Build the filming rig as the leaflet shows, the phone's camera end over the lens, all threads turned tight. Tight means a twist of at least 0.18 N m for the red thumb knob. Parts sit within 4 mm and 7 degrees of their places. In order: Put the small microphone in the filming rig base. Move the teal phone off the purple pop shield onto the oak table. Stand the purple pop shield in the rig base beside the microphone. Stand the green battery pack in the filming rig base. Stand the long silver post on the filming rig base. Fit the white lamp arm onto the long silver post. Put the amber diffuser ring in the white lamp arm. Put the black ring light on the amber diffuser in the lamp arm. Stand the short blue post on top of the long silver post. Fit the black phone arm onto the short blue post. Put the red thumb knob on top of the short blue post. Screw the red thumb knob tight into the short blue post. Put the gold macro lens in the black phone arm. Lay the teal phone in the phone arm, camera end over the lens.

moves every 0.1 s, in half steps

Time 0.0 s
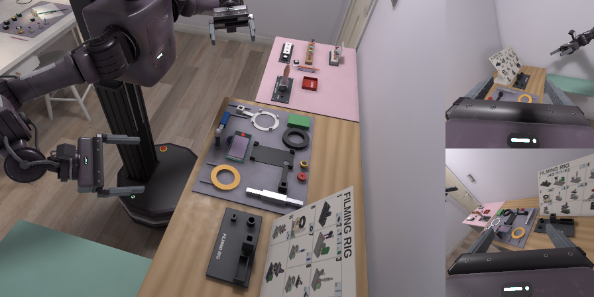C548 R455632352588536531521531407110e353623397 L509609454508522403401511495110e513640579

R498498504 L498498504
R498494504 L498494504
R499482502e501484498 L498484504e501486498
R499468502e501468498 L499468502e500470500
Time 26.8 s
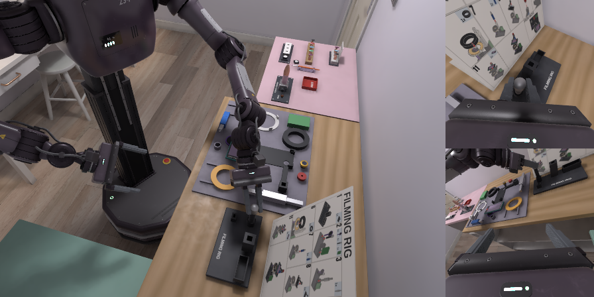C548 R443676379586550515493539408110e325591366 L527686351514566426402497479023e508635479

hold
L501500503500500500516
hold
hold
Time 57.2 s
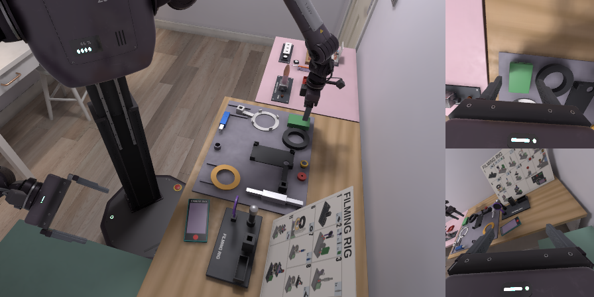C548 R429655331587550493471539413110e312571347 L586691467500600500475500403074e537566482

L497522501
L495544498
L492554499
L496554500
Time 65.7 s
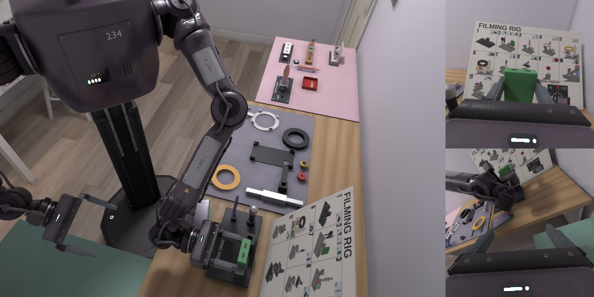C548 R429676331587550493471539413110e312592347 L519677317596500473473500404059e506624392

L501504503
L502514505
L502524505
L502530505
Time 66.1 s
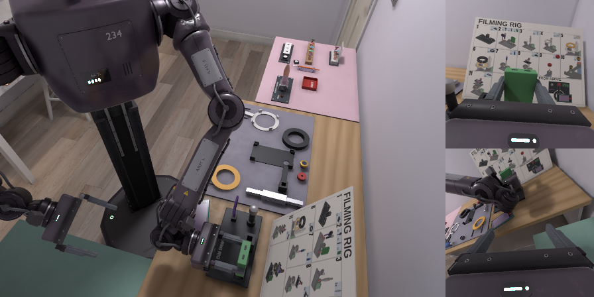C548 R429676331587550493471539413110e312592347 L519681317596500473473500404059e504626392

L501524503
L499510502
hold
hold
hold
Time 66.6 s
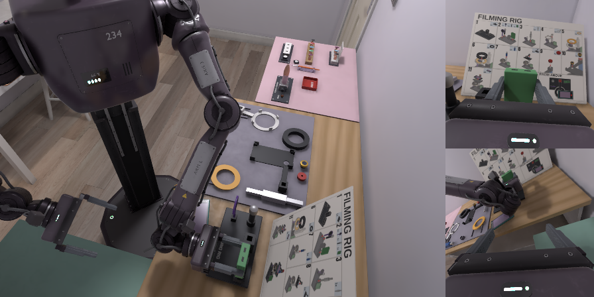C548 R429676331587550493471539413110e312592347 L519684317596500473473500404059e502627392

hold
hold
hold
L503498503
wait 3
L500500504500498500500
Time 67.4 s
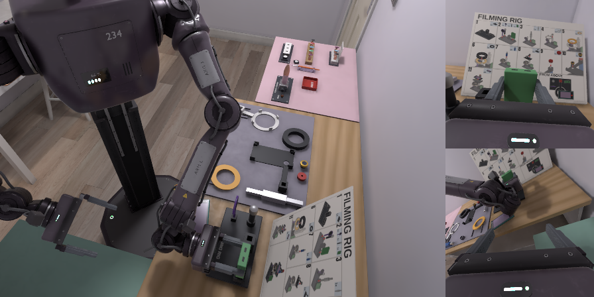C548 R429676331587550493471539413110e312592347 L520684317596500473473500404059e502627392

L502502505
L502502505
L502502505
L500504504
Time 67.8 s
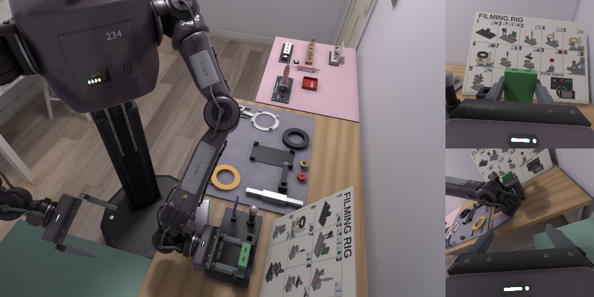C548 R429676331587550493471539413110e312592347 L520685317597500474474500403059e502628392

L499504502
L499502502
L501502503
L501504503
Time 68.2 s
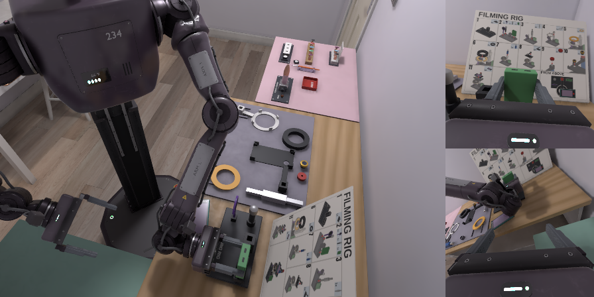C548 R429676331587550493471539413110e312592347 L520685317597500474474500403059e501628392

L501510503
L501514503
L502500501
L504498502501500503500
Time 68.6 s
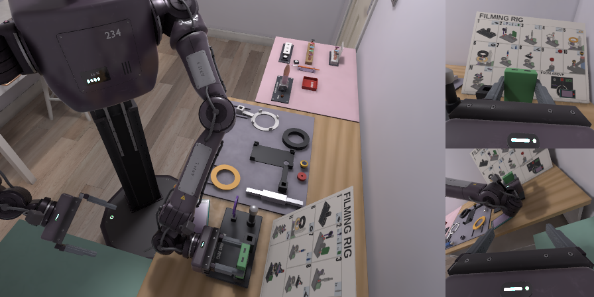C548 R429676331587549493471539413110e312591347 L519686317597499474474500403059e500628392

hold
hold
L501498503
hold
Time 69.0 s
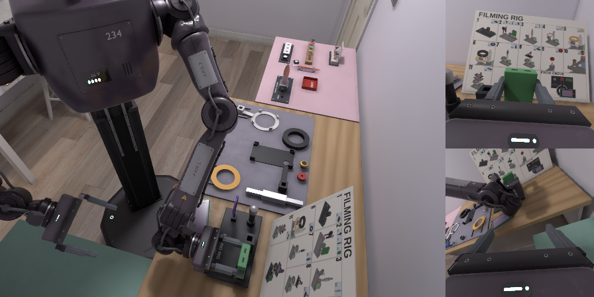C548 R429676331587550493471539413110e312592347 L520686317597500474474500403059e500628392

L503498503499500502500
L503500503499500506500
L505500504499500508500
L505500504496500509500
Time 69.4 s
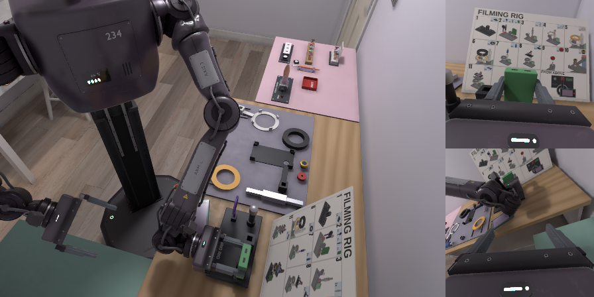C548 R429676331587550493471539413110e312592347 L520686317597503474474499403059e502628392

L507500505497500507500
L507500505
L507502505
L507502505
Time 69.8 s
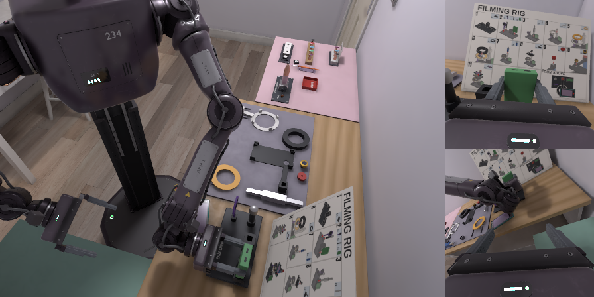C548 R429676331587549493471539413110e312592347 L521686317596506474474497403059e504627393

L508504506
L508506506
L508508506
L508510506
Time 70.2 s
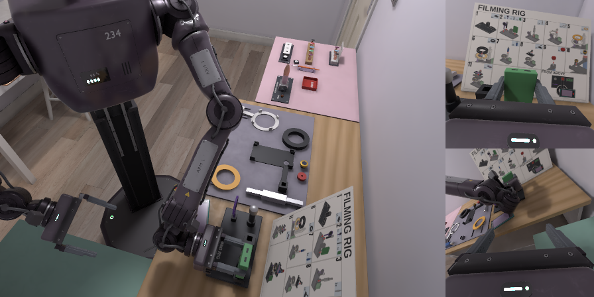C548 R429676331587549493471539413110e312591347 L521686317596506474474497403059e503627393

L508514506
L508516506
L507518505
L507522505
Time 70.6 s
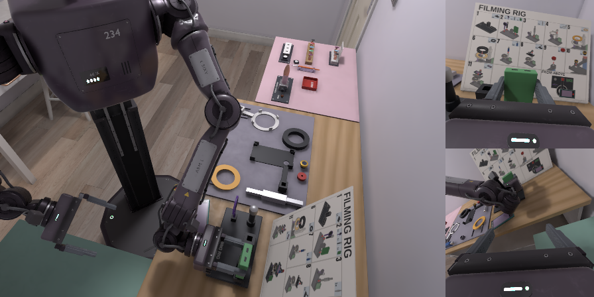C548 R428676331587549493471539413110e312591347 L521686318596505474474496404059e503628393

L505522504505500498500
L503522503504498495500
L500522504504498495500
L498522504503500497500
